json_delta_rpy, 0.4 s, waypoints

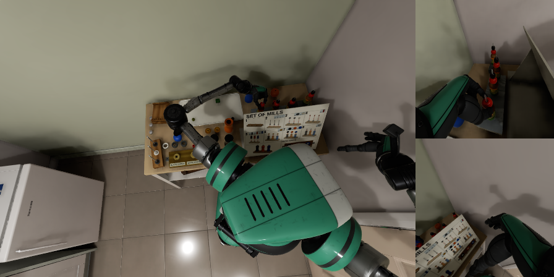R 328 -108 439, 16 52 -84, 87 -47 -13, 96, tips 15 -12 123, 21 106 124, 4 106 125, -13 107 122, -28 104 102. L 465 267 154, -13 -43 -89, -96 28 0, 12, tips 15 -27 124, 15 -64 126, 7 -45 64, -10 -43 56, -21 -42 51. Base. Camera -104 110 1070, 24 28 -93, 59 -80 -9

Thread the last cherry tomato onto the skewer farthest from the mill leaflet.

{"right": {"position": {"x": 0.2, "y": 0.1, "z": 0.0}, "thumb": {"thumb_x": -0.1, "thumb_y": 0.0, "thumb_z": 0.0}}, "left": {"position": {"x": -0.4, "y": 0.8, "z": -14.8}, "rotation": {"roll": 0.2, "pitch": 0.0, "yaw": 0.0}, "grip": 0.00, "thumb": {"thumb_x": 0.1, "thumb_y": -9.5, "thumb_z": -2.0}, "index": {"index_x": 1.2, "index_y": 9.1, "index_z": -2.3}, "middle": {"middle_x": 0.0, "middle_y": 0.0, "middle_z": -0.1}, "ring": {"ring_x": -0.1, "ring_y": -0.1, "ring_z": -0.2}, "little": {"little_x": 0.4, "little_y": -0.1, "little_z": -0.1}}}
